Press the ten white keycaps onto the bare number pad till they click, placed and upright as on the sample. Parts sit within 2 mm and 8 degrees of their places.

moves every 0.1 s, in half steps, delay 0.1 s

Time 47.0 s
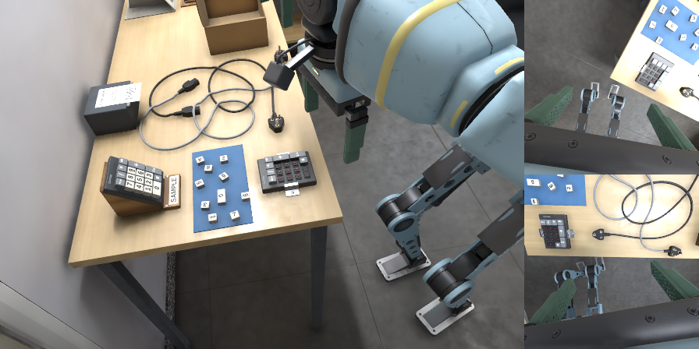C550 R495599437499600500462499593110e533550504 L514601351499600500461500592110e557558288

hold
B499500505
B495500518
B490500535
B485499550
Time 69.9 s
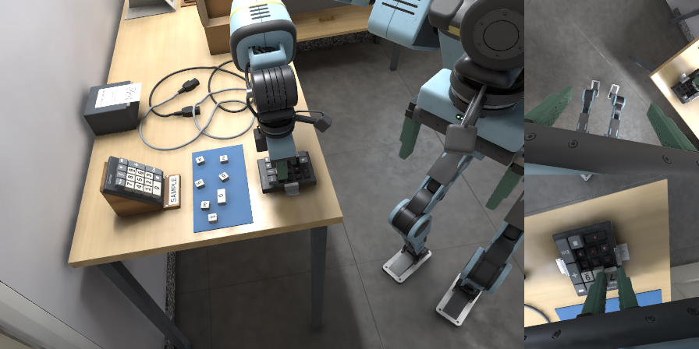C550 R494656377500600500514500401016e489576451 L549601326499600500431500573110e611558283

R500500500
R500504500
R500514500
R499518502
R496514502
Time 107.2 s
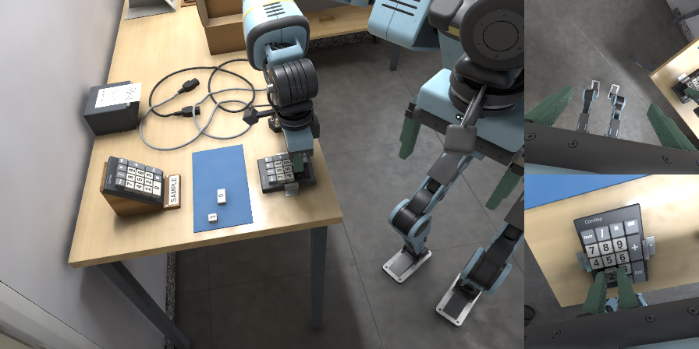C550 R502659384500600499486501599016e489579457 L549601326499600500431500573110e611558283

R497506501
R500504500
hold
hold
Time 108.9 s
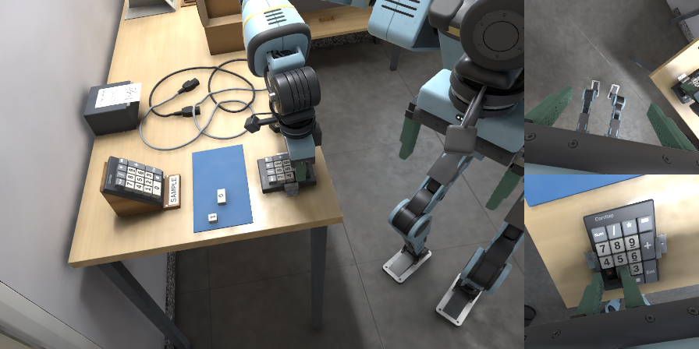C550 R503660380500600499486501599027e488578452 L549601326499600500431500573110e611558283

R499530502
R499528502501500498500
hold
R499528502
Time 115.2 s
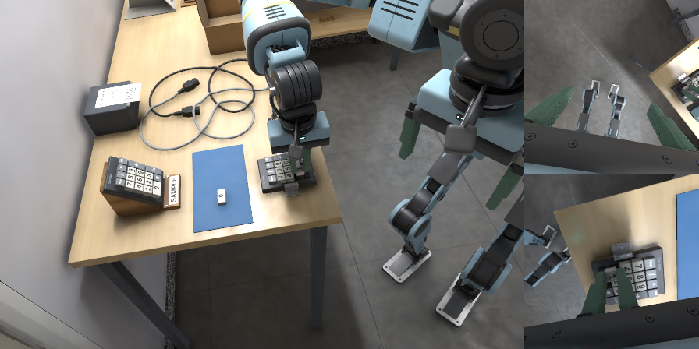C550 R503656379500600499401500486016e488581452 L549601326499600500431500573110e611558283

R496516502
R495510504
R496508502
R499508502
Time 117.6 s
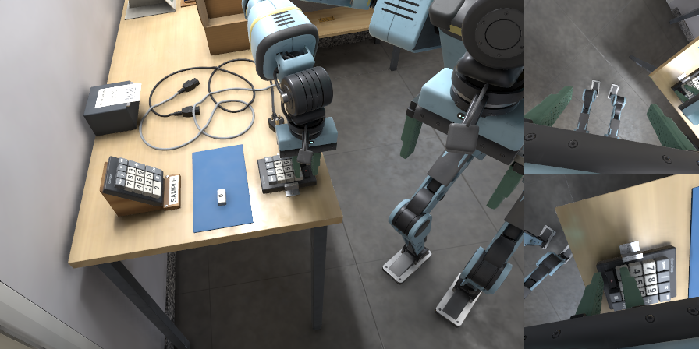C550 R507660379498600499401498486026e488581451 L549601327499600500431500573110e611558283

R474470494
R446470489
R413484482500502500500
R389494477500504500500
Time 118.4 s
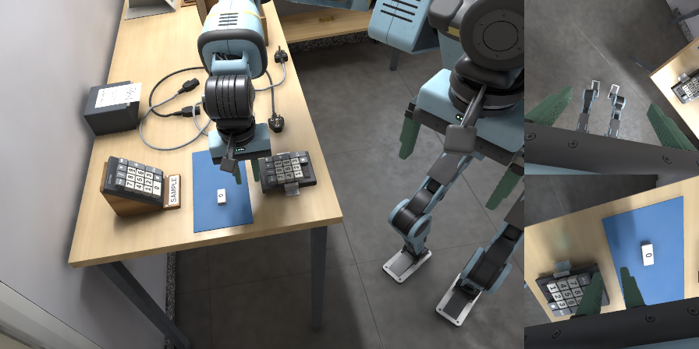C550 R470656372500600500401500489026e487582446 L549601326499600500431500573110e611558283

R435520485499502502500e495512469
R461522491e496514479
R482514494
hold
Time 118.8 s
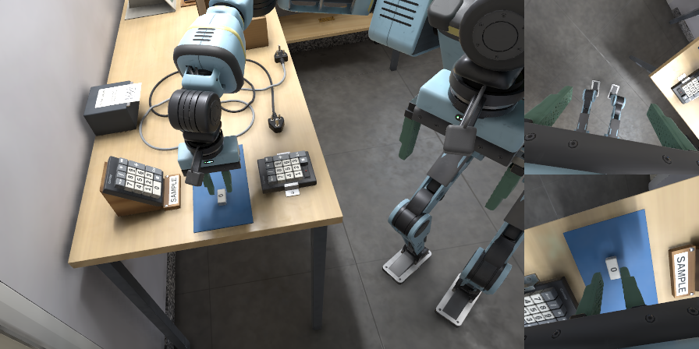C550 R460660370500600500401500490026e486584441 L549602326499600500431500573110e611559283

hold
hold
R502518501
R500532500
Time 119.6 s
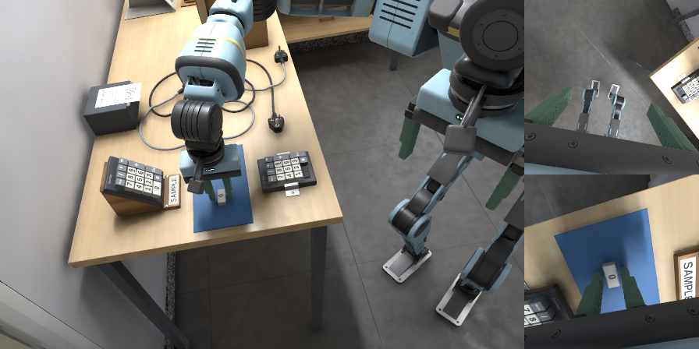C550 R460665370500600500401500490026e486586440 L549601326499600500431500573110e611559283

R500500500500500500474
hold
hold
hold
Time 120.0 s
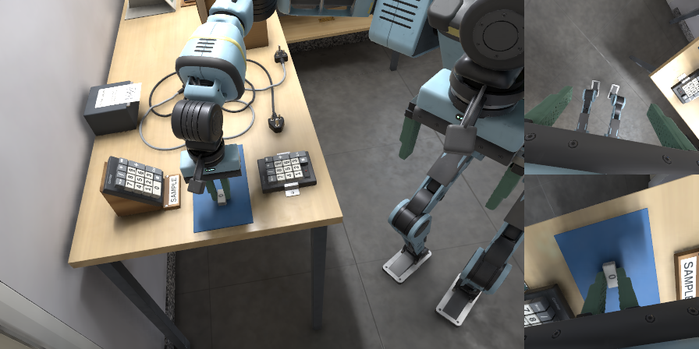C550 R460665370500600500401500490016e486586440 L549601326499600500431500573110e611559283

R502496501
R506478501
R516460505
R541450510
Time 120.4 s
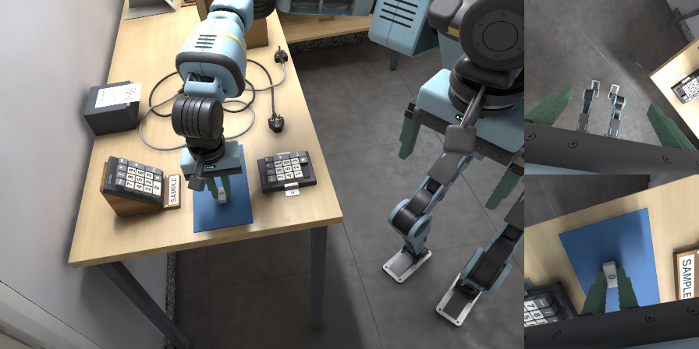C550 R462660371499600500401499490016e486584442 L549601326499600500431500573110e611559283

R567454516500498500500
R592474521
R608492526501498498500e506500541
R615502530501496498500
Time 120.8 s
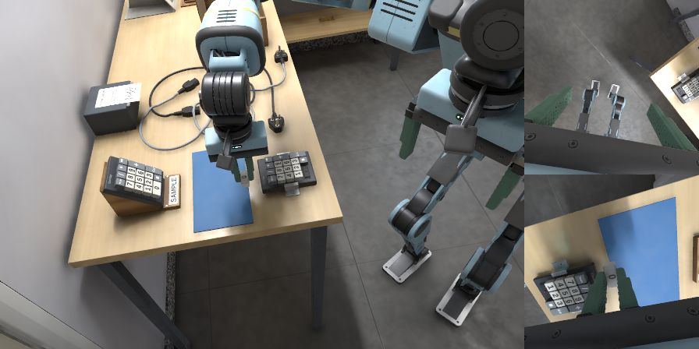C550 R477654374499600499401499489016e487580448 L549601326499600500431500573110e611559283

R613504529
R606506525501498498500
R590508520
R563512516
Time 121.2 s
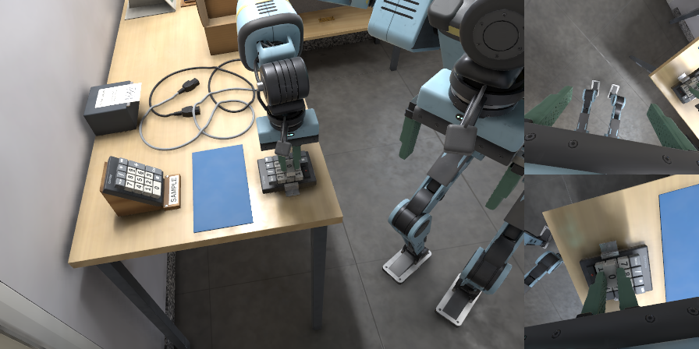C550 R503654380500600499401499487016e489580454 L549601326499600500431500573110e611558283

R534512508
R516508505
R504502500
hold
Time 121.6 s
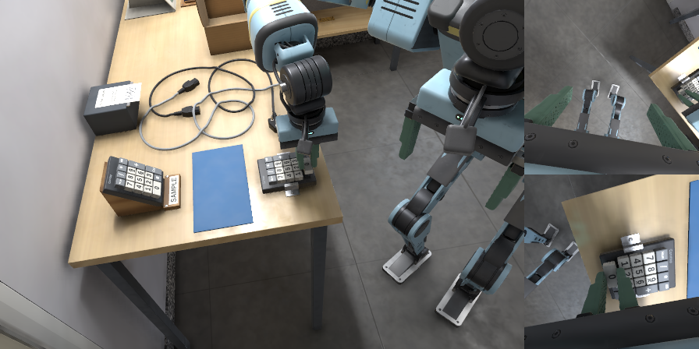C550 R508656382500600500401500487016e489580454 L549601326499600500431500573110e611558283

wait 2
R500508500
R500518500
R496518502
R494512503
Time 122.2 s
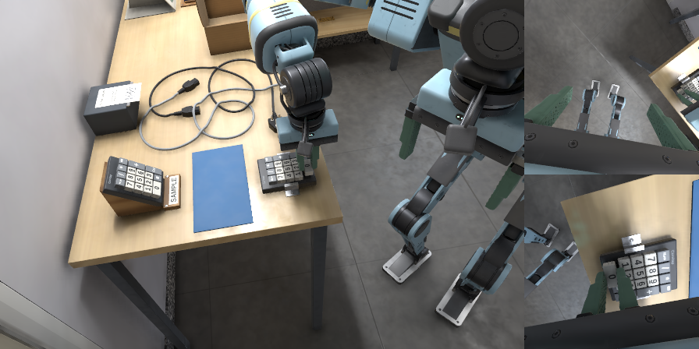C550 R508658382500600499401500487016e488581454 L549601326499600500431500573110e611558283

R496506502
R499504502
hold
R500502500
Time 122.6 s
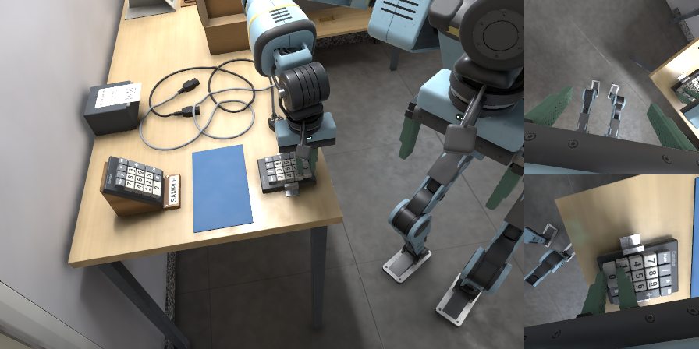C550 R507660382500600499401500487016e488581454 L549601326499600500431500573110e611558283

hold
hold
R500500500500498500510
Re499508502
hold
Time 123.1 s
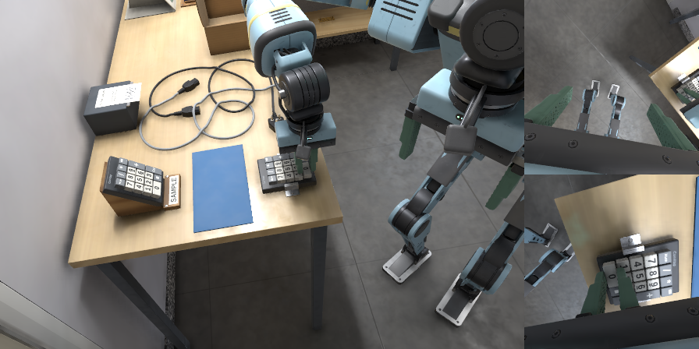C550 R507660382500600499401500486024e488581454 L549601326499600500431500573110e611558283

hold
R500498500
R504494500
R511490502
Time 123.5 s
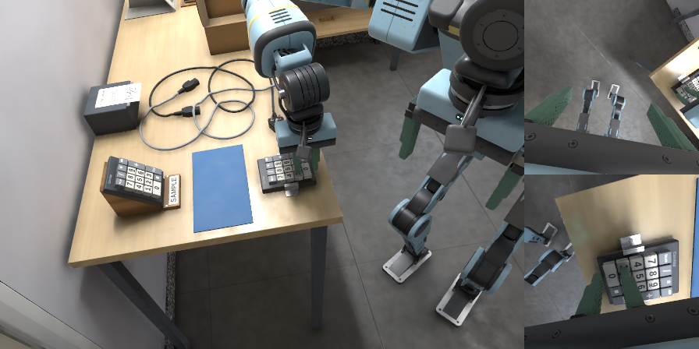C550 R507660382500600500401500486026e488582454 L549601326499600500431500573110e611558283

R519492504
R523500504
R515510502
R504518500
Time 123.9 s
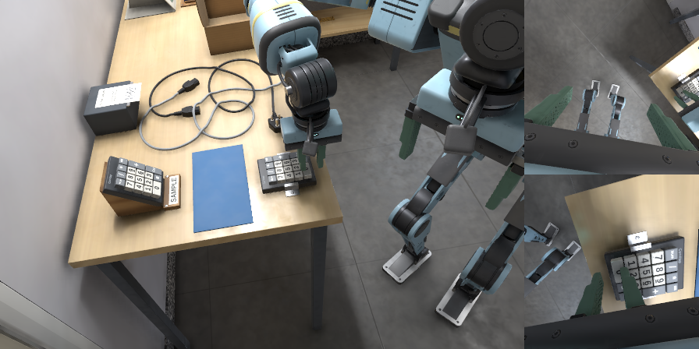C550 R511659383500600499401500486026e488581454 L549601326499600500431500573110e611558283

R500522500
R500526500
R500528500
hold
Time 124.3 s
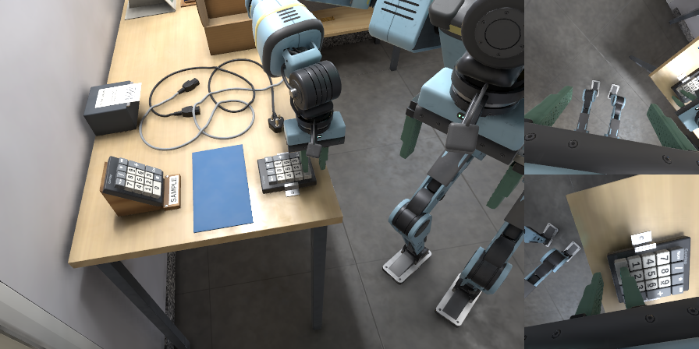C550 R511660383499600499401499486026e488582453 L549601327499600500431500573110e611558283

hold
hold
R500502500502502497540
R496474502502502497540
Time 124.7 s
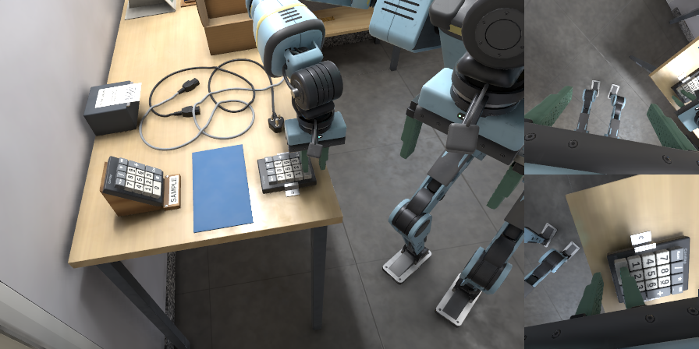C550 R511660383498600499401498486026e488581453 L549601327499600500431500573110e611558283

R480444514499500497540
R470426529498500499540e519490559
R456428539500500500540e521500568
R447438543501500498535e522508566
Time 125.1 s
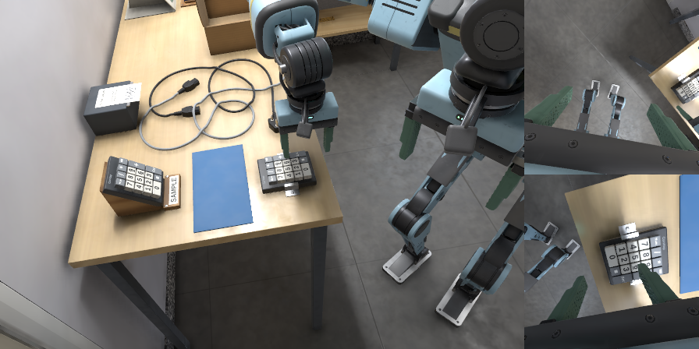C550 R505646388499600499401499487089e492579464 L549601327499600500431500573110e611558283

R452452539
R464466530
R481482517
hold
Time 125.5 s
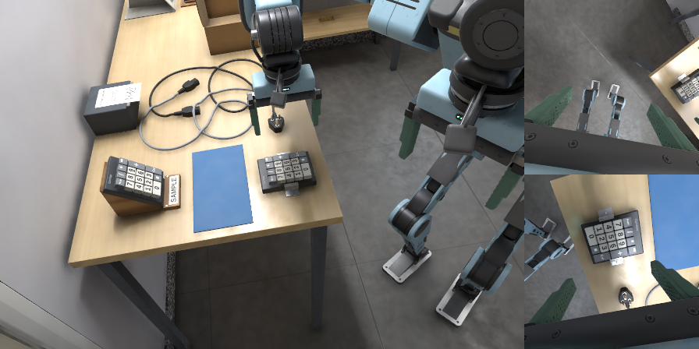C550 R497639394500600500401499487110e494581471 L549601326499600500431500573110e611558283

hold
hold
hold
hold
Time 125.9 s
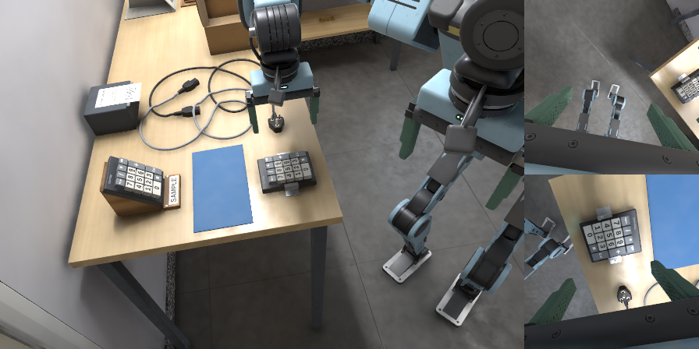C550 R496638395499600500401499487110e495581472 L549601326499600500431500573110e611558283

hold
hold
hold
hold
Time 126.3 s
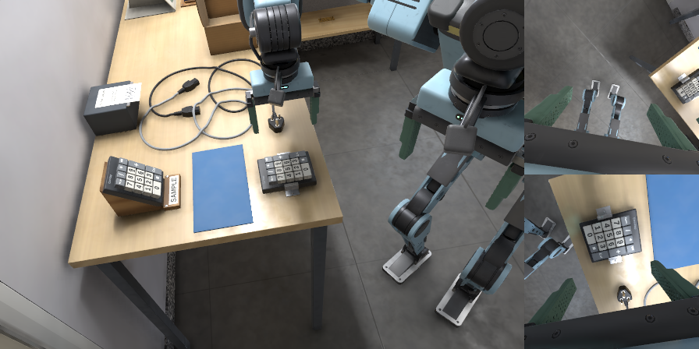C550 R496638395499600500401499487110e495581472 L549601326499600500431500573110e611558283

hold
hold
hold
hold
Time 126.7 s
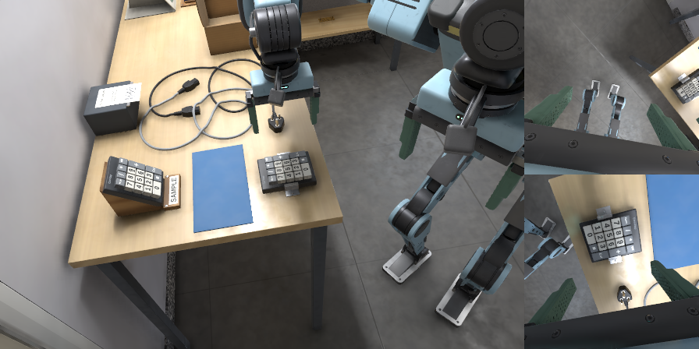C550 R497638395499600500401499487110e495581472 L549601326499600500431500573110e611558283

done
